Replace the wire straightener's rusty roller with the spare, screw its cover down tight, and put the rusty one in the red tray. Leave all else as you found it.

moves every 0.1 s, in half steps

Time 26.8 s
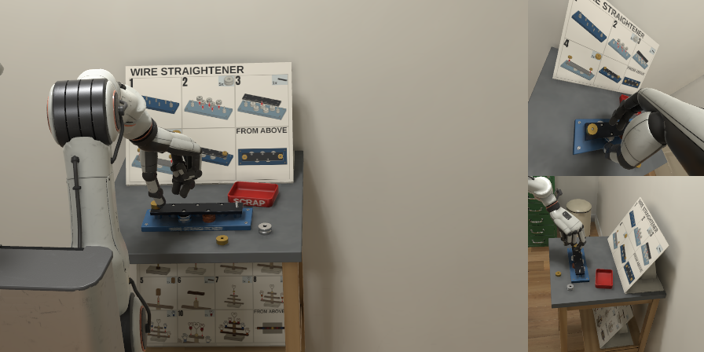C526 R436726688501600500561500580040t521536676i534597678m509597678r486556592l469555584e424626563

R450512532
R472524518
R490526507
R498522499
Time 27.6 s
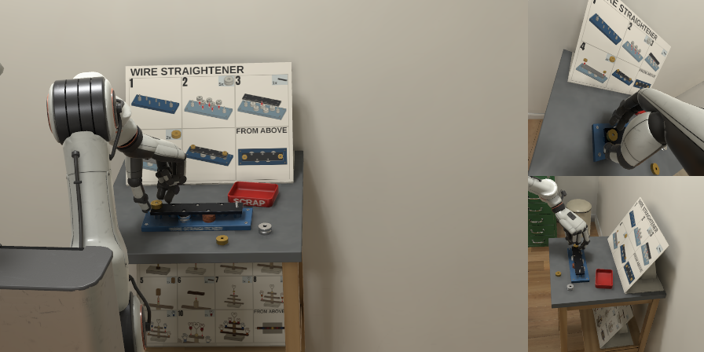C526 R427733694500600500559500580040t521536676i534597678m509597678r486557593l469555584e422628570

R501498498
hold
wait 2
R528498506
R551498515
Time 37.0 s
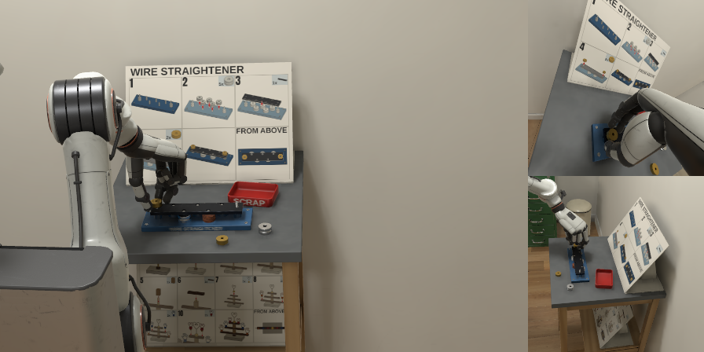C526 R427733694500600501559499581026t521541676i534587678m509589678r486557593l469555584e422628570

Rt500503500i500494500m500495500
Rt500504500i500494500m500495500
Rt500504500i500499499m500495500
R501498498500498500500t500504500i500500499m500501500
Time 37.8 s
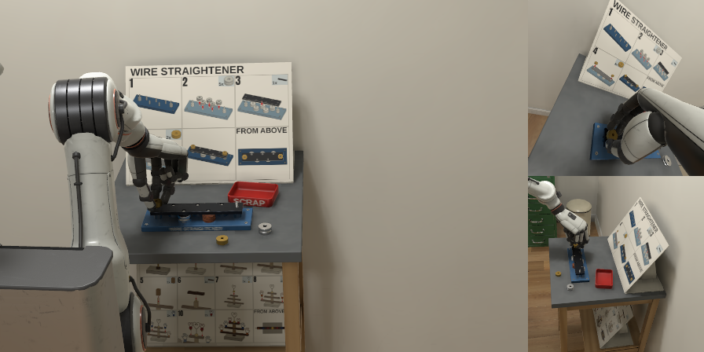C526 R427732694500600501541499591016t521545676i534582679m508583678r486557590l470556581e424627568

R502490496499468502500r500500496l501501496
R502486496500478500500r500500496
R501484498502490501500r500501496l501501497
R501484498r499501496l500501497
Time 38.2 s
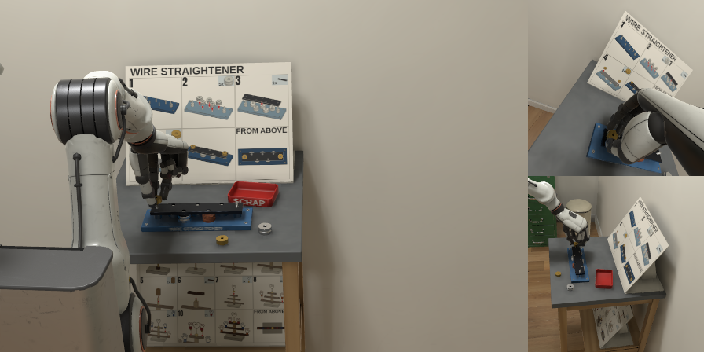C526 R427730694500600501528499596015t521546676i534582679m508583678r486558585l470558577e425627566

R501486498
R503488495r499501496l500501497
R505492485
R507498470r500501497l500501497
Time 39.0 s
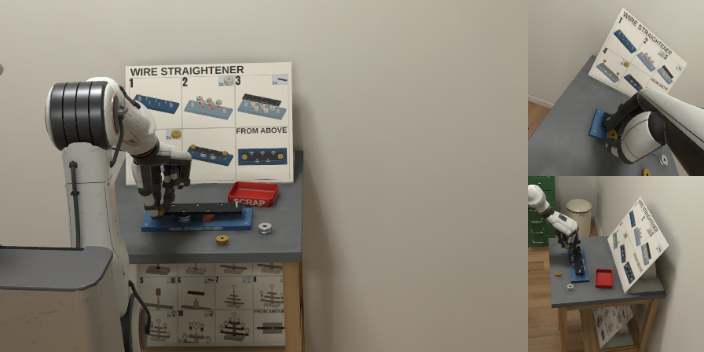C526 R430733682500600501528499596015t521546676i534582679m508583678r486560580l469560572e426624556

R513530453
R512530455
R510530459
R509528462
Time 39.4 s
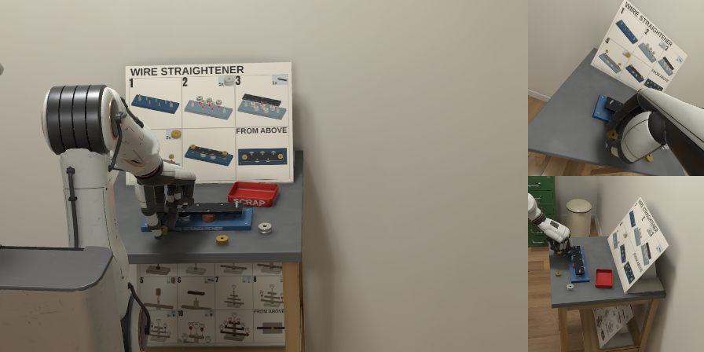C526 R432739674500600501528499596015t521546676i534582679m508583678r486560580l469559572e426624550

R506524474
R503518488
R502510496
R501504498498500499500
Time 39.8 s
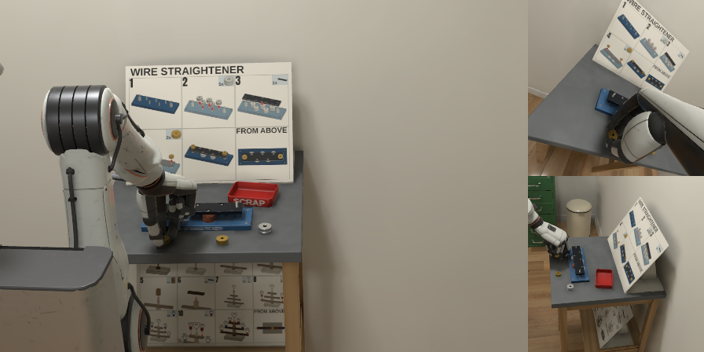C526 R432743670500600501528499596015t521546676i534582679m508583678r486560580l469559572e426624550

hold
hold
R501500498500498500500t501511497i499493498m500496498r500501499
Rt500504499i499498499m500499499
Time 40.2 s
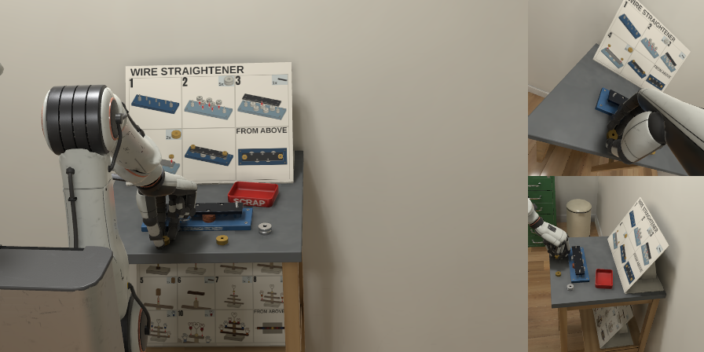C526 R432743670500600500527500596016t521546676i534582679m508583678r486561580l469560572e426624550

Rt500499500i500501500m500501500r500499500
R500496500502502501500t500499500i500501500m500501500r500499500
R500486500t500498500i500502500m500502500
R501470498500500500500t500498500i500502500m500502500
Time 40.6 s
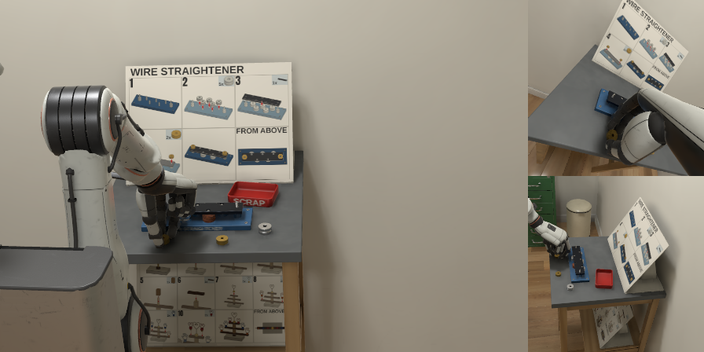C526 R432741670500600501528499596020t521543676i534584679m508586678r486560580l469560572e426624549

R504450502t500495500i499507500m500507500r500500502l500499502
R507438508500498500500t501490500i500514499m500512500r500499505
R519446525502492501500t501485500i500517499m500516500l501497507
R533460544503486499500t500484500i500517500m501516500r500498509l501498504
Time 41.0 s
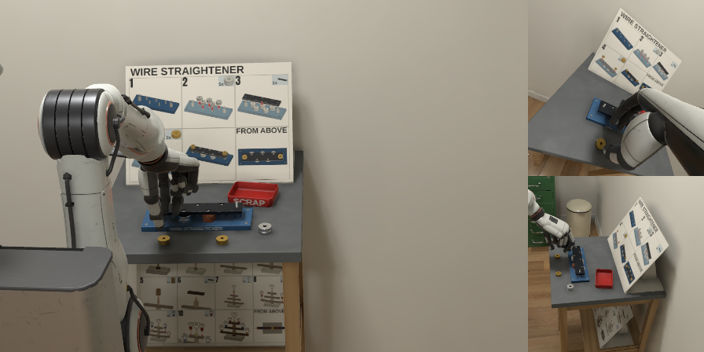C526 R435730674500600502524498597048t521531677i534600678m508600678r486559585l469557577e426623545

R544480558504484500500t500490500l501498507
R548492562506482501500t500497500r500499506l501499506
R548498558507482499500
R544500553507484499500r499500503
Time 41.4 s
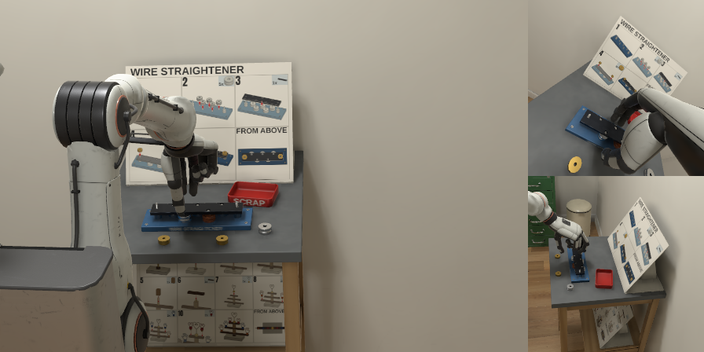C526 R445728687500600505510495599062t521525676i534608678m509608678r486557592l470555584e429625556

R535502543506488501500l500500501
R528506531504492500500
R515510516
R505514504503500499500
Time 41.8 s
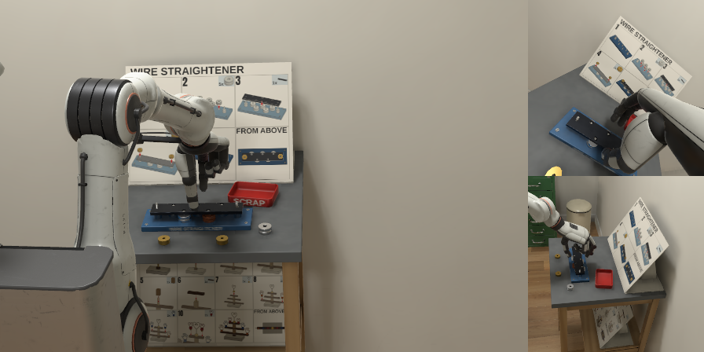C526 R450730693500600506505494600061t521525677i534608678m509608678r486557594l470555584e431626564

R501510498
hold
hold
hold
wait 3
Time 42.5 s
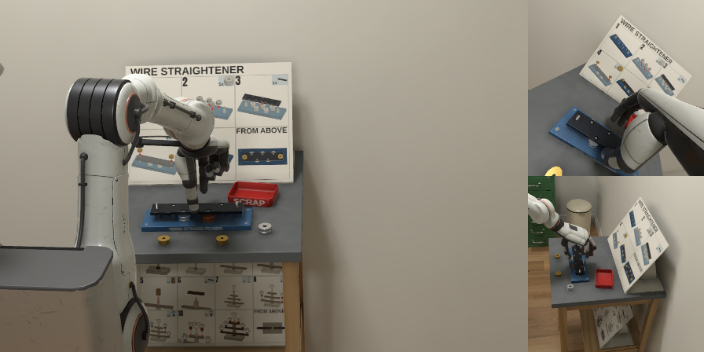C526 R450731693500600507505493600061t521525677i534608678m509608678r486557594l470555584e431626565

R500512500t500505500i500494500m500495500
R498524499
R499528497t500505500i500494500m500495500
R501520498t500504500i500494500m500495500
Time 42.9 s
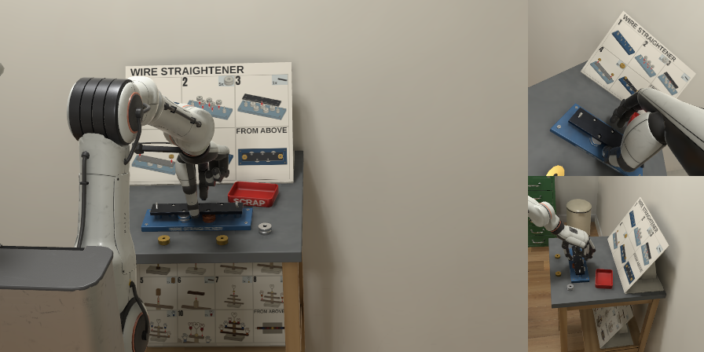C526 R450736694500600507505493600051t521530677i534602678m509603678r486557594l470555584e432627566

R501512498t500504500i500494500m500495500
R499506497t500504500i500494500m500495500
Rt500504500i500494500m500495500
Rt500504500i500494500m500495500
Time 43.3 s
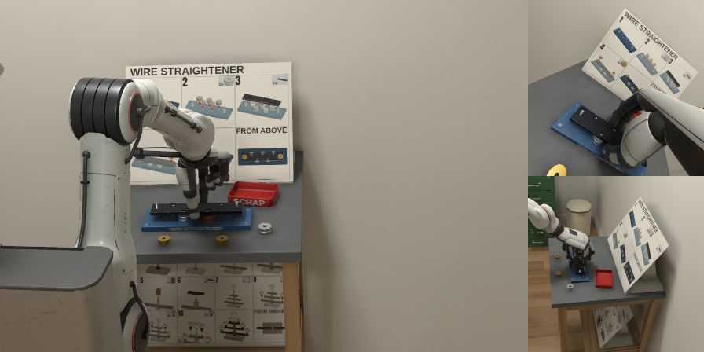C526 R450738693500600507505493600041t521534677i534595679m509597678r486557594l470555584e432627567

R501498498t500499500i500499499m500495500
Rt500501500i500497499m499500500
Rt501511498i499493498m500496498r500500498l501500499
Rt501521495i499489498m500493497r500500496l501500496
Rt502527493i498486497m500489496r500500496
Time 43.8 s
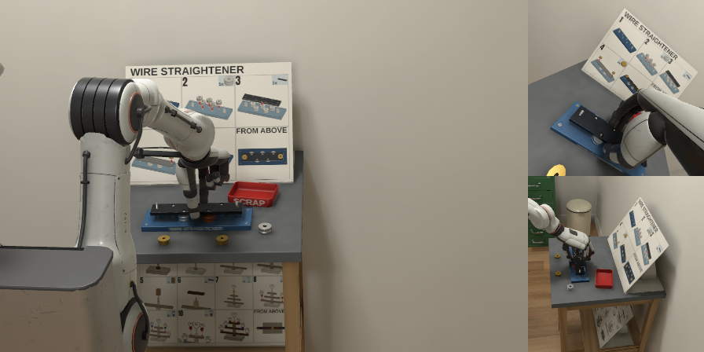C526 R450738694500600507505493600037t521535677i534593678m509595678r486557592l470556583e432627567

Ri498486496r500500496l501501496
R499498497500498500500i498485496m499488496r500501496l501501496
R499496497r500501496
R499494497r500501496l500501497
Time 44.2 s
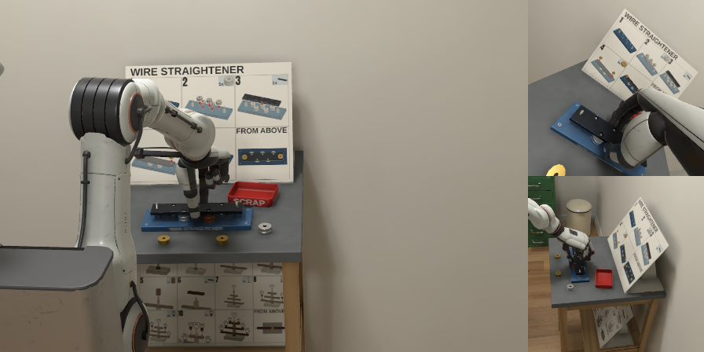C526 R450738694500600507505493600036t522536676i534593679m509594678r486557586l470557578e432627567

R499488497r500501496l500501497
R501484498
R501478498r500501496l500501497
R501478498
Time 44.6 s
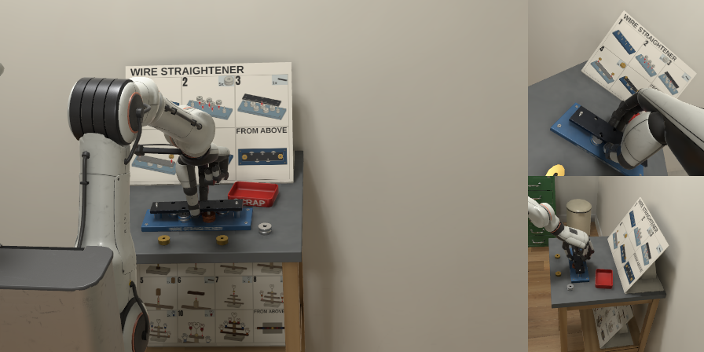C526 R450735693500600507505493600036t522536676i534593679m509594678r486558582l469558574e432627566

R500476500
R500474500r499502499l500501499
R499472497
R500476496
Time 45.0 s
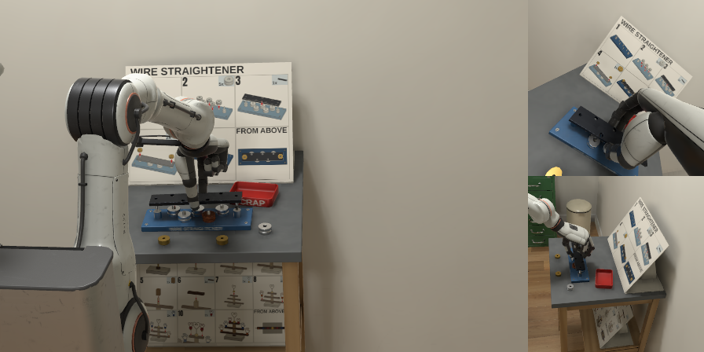C526 R450731694500600507504493600036t521536676i534593678m509594678r486560580l469559573e431626564

R500486485
R500494471
R498498448
R497498430
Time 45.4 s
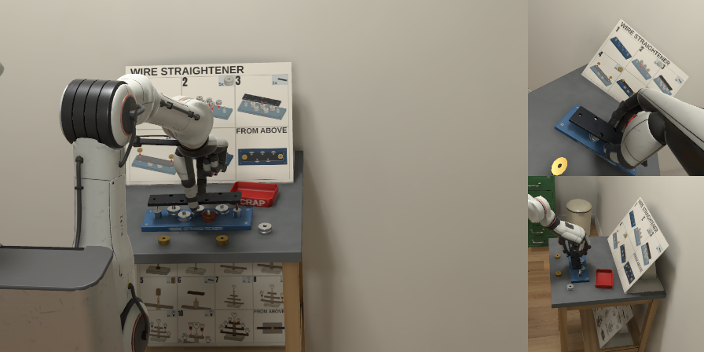C526 R450729689500600507504493600036t521536676i534593678m509594678r485560580l469559573e430625558

R499500418500502500500
R500506419
R500524438
R500540462
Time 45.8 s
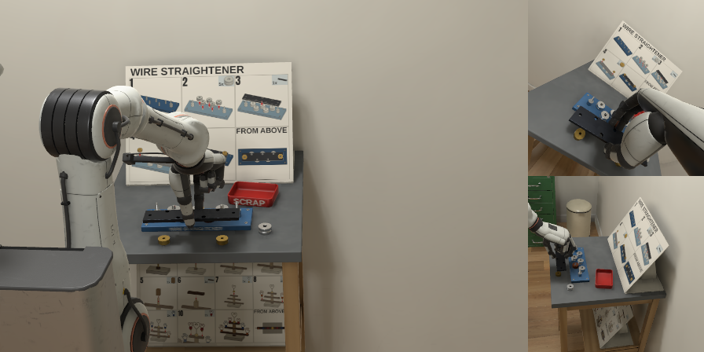C526 R449731671500600509506491599036t521536676i534593678m509594678r485560580l469559573e427623545

R500546485
R502540496
R501532498
R501518498
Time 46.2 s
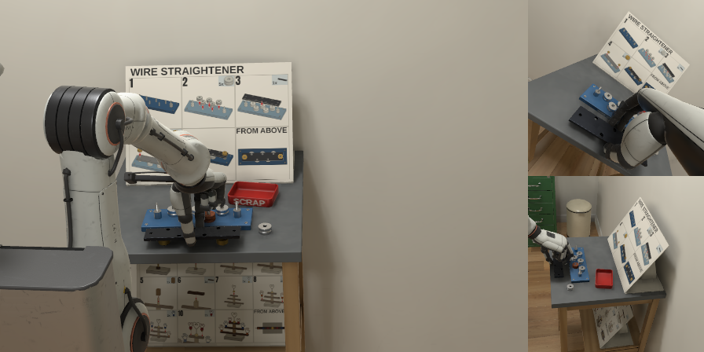C526 R449741670500600507505493600036t521536676i534593678m509594678r485560580l469559573e428623548

R501506498
R501502498
hold
hold
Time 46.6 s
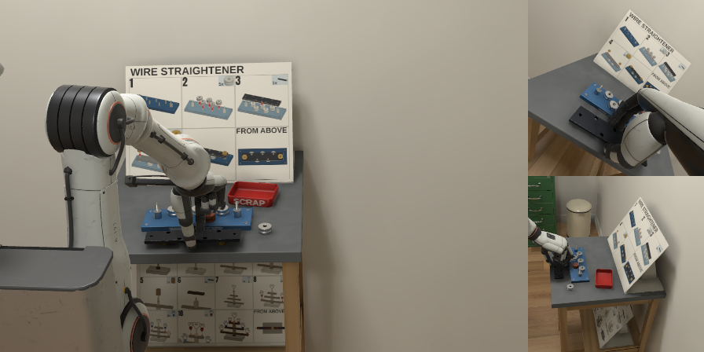C526 R449742669500600507505493600036t521536676i534593678m509594678r485560580l469559573e428624549

hold
Rt501513497i499493498m500494498
R498500499500498500500t500499500i500499500m500499500
Ri500501500m500501500
R501496498500502500500t500499500i500502500m500502500
R501484498t500499500i500503500m500503500
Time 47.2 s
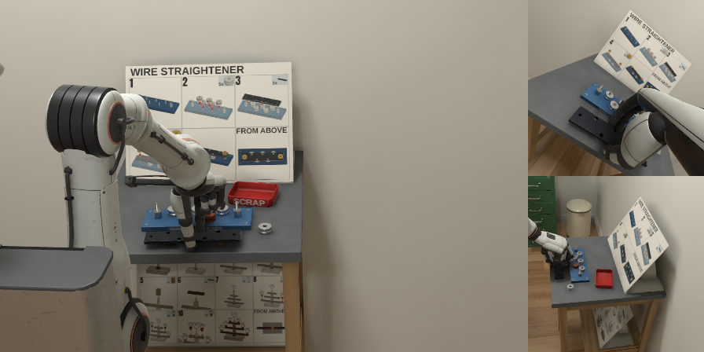C526 R449742669500600507505493600040t521533677i534594679m509595678r485560580l469559573e428623549

R502468501t500498500i500503500m500503500
R505450513496498500500t500492500i500510500m500508500r500499502l501498503
R510438527491498500500t500488500i500514500m500513500r500497509l500498504
R512448530491500500500t500485500i499517500m500517500l501497508
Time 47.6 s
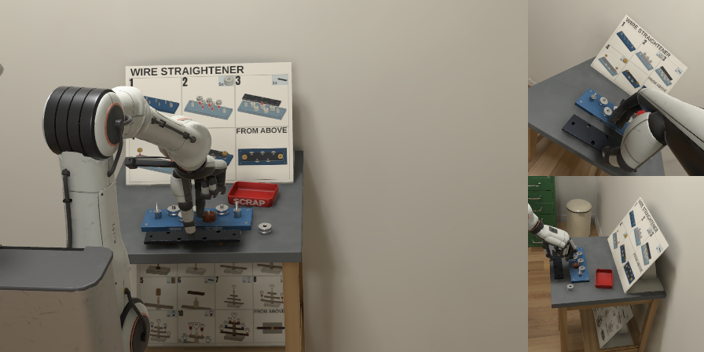C526 R450732672500600504505496600057t521526677i534604679m509604678r486558583l469558575e428623548

R511468525493500501500t500484500i499517499m500517500r500499505l501499505
R506484511496500500500t500483500i500517499m500517500r500500503l501500504
Rt500483500i500517500m500517500r500500503l501500502
Rt501483500i500517500m500517500l500500502
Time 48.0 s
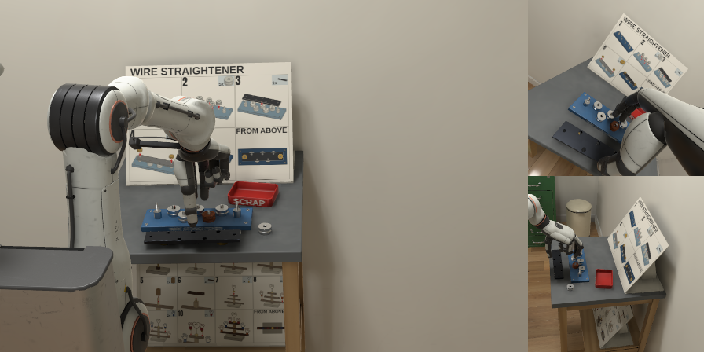C526 R451728675500600500505500600100t521505677i534627678m509626678r486557590l469557581e429624551

Rt501483499i500517500m500517500r500500503l500500502
Rt500485498i500515499m500517500r500500503l500500502
hold
Rt500496499i500504499l501499501
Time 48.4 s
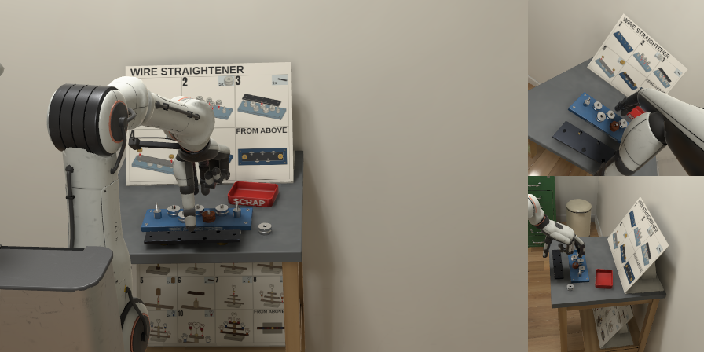C526 R451728675500600501505499600136t521485675i534647677m509648678r486557594l469556584e428624550

Ri498501500m500496500
Ri495501499m498470494
Ri491500499m498432472
Ri490501499m500424439
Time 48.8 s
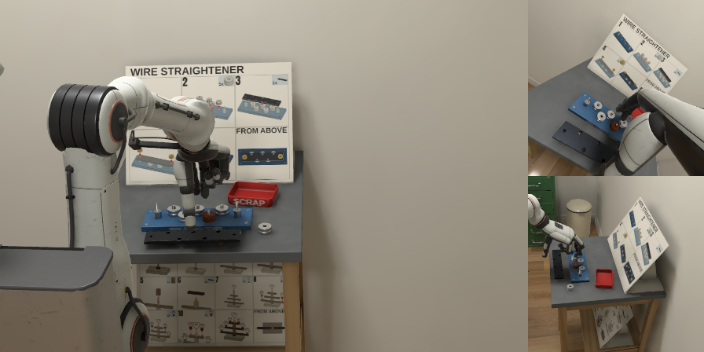C526 R451728675500600501505499600122t521484675i528644678m507612670r486557594l470556584e428624550

Rm501452440
Rm502483464
R500500500m501496489
Rm500498493
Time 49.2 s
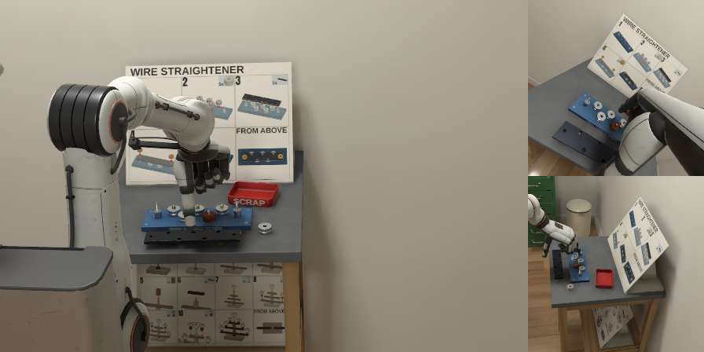C526 R451728675500600501505499600099t521484675i522648676m509562611r486557594l470556584e429624550

hold
hold
hold
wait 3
R502498501t500508502i500498501
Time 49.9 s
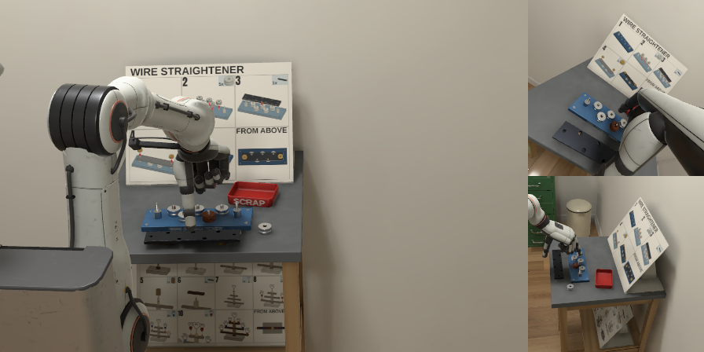C526 R451728676500600501505499600099t521485675i522648676m508561606r486557594l470556584e429624551

R502498505t500514502i500493502
R503498508t500516501i500489501
R504500511t500512500i500488501
R507500514t500510500i500489500
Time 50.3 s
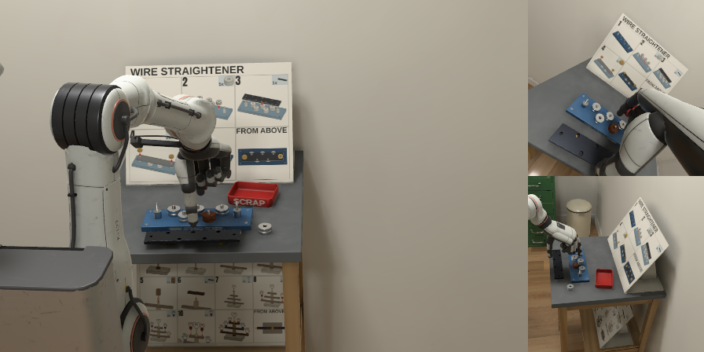C526 R452728677500600501505499600076t522501677i522636678m508561606r486557594l470556584e429624552

R508498517t500512500i500489500
R510498522t500513500i500489500
R511500525t500511500i500489500
R510498527t500509500i500489500
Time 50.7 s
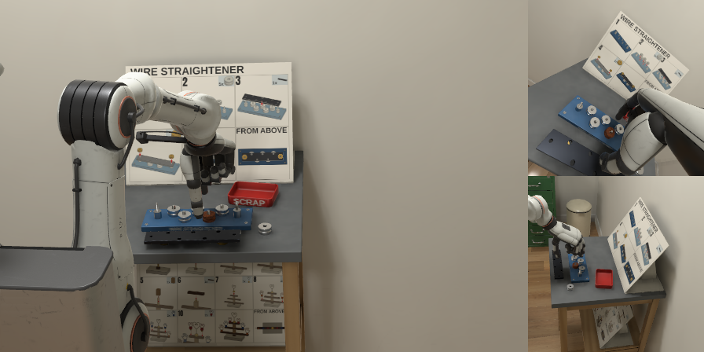C526 R454728682500600500505500600054t522516677i522622678m508561606r486557594l470556584e431625557

R510500527t500509500i500489500
R511502525t500509500i500489500
R510504520t500498500i500499500
R508504517t500505499i500493499m500500498r500500498l500500499
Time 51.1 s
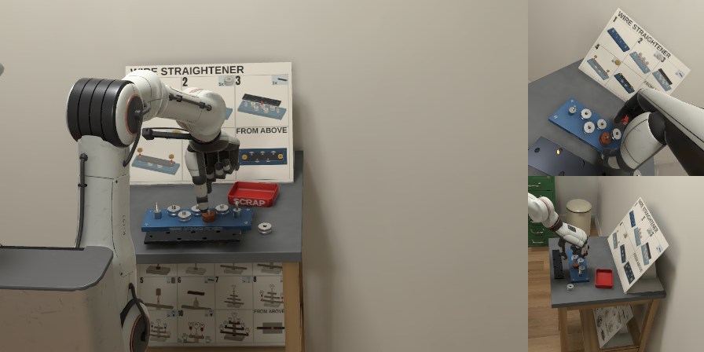C526 R456729689500600500505500600042t522523677i522611678m508561606r486557594l470556584e432626563

R505506513t499500500i500497500m500501500r501500500l500500501
R504508506t500504500i500495500r500500501
R502510501t500504500i500496500m500500501r500500501l501500501
R500510500t501515498i501486498m500500497r500501497l501501497
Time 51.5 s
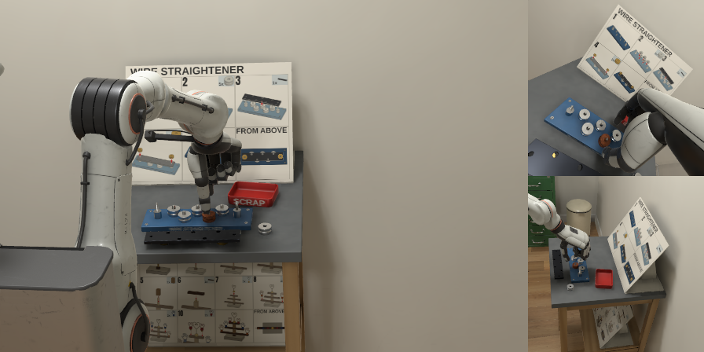C526 R457731690500600500505500600033t521528677i522604678m508562605r486557594l470556585e433627565

R500508500t500503500i500497500m501500500r500500499l501500500
R499504497t500498500i499503500m500500501
R500504496
Rr500500501
